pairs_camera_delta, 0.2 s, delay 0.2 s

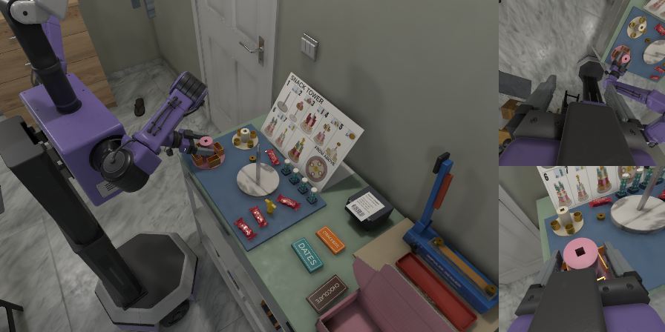R -171 -88 1345, 84 10 53, 30 72 -62, 81. L -368 -548 1142, 1 65 76, 67 56 -48, 94. Base. Camera 1056, 0 -65 -76

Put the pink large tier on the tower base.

R: position x=+0 y=+1 z=+1 grip=-35 | L: position x=+0 y=+0 z=+0 | base forward=+0 left=+0 turn_left=+0.0
